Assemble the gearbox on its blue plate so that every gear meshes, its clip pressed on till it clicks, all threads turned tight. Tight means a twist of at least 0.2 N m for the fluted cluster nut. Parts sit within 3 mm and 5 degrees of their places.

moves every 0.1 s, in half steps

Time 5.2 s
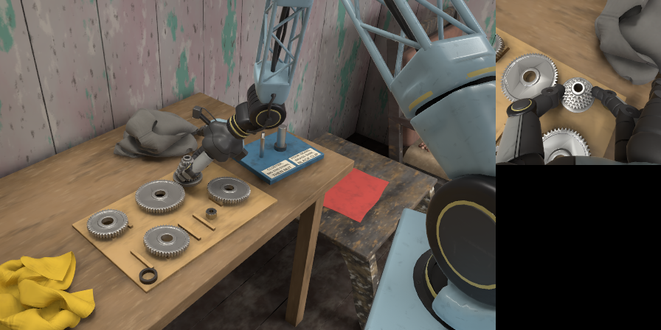C535 R471671493435574517525500597046t500464676i530625657m500534679r470625657e530513438

Rt500506498i500494505m500486496r500494505
Rt500510497i500493506m500483495r500493506
Rt500511497m500484496
Rt500512497i500495504m500483496r500495504
Rt500513497i500496503m500482496r500496503
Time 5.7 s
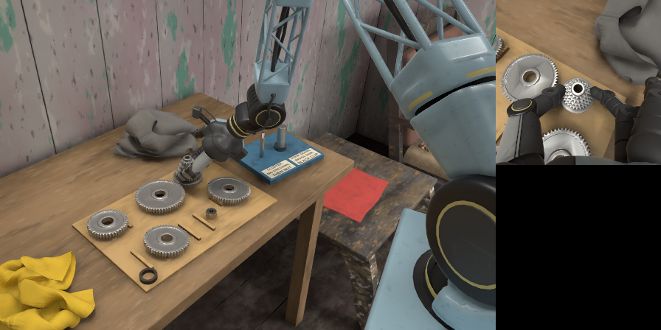C535 R471671493435574517525500597042t500465676i530617663m500531677r470618663e530513438

Rt500514497m500481495r500496503
Rt500515496i500497502m500480494r500497502
hold
Rt500516496i500497502m500478494r500497502
Rt500517496i500497502m500477493
R501500502
R501498502t500519495i500498502m500475492r500498501
hold
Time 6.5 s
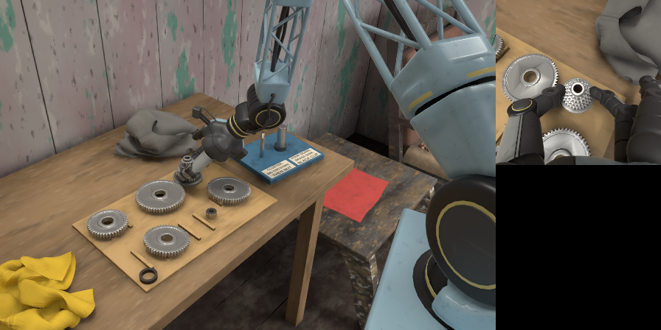C535 R471671493435574517525500597041t500465676i530611668m500530678r470611667e530513438

Rt500520494i500498501m500473491r500498501
Rt500521494i500501499m500472490r500498501
Rt500521493i500501499m500471489
Rt500522493i500498501m500470489r500498501
Rt500523493m500469489r500498501
R500498500i500496502m500467488r500498501
Rt500524492i500497502m500466487r500498501
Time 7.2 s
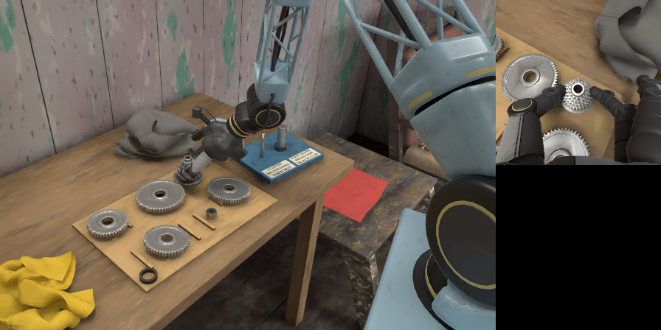C535 R471671493435574517525500597040t500466676i530607670m500530677r470606670e530513437

hold
R500490500t500526492i500498501m500465486r500498501
R500482500t500526491i500498501m500464485r500498502
R501468502t500527491i500498501m500462484
R505458502500498500500t500527490i500498501m500461483r500498502
R518450508501490502500m500460482r500498501
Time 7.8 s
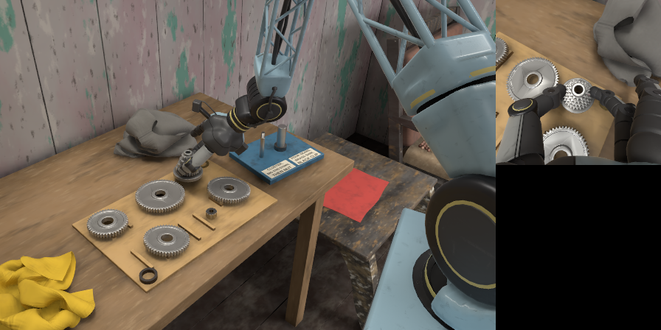C535 R472666493435575517525500597040t500467676i530604672m500530678r470604672e532509435

R530454513500480500500t500528490i500498501m500459482r500498501
R532464517498470501500t500529489i500498501m500458481r500498501
R527474517498464501500i500498501m500457480r500498501
R523482513500460500500t500530488i500498501m500456479
R521484514500460500500
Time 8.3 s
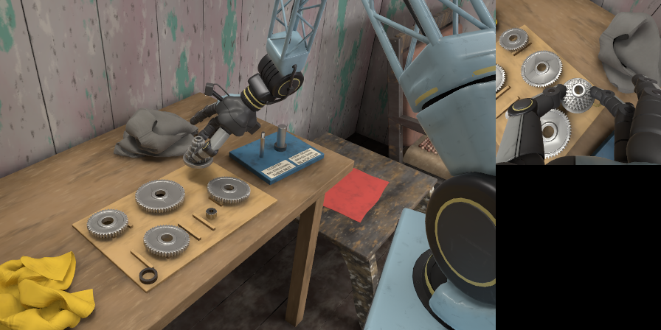C535 R478658496433574499498500600040t500467675i530602673m500530678r470601673e537509437

R520484512500462500500t500531488i500498501m500454478r500498501
R518486513500462500500t500532488i500498501m500453477r500498501
R518486513498460501500t500532487i500497501m500452476r500497501
R517486511498460501500t500533487m500451475
R516486512500462500500
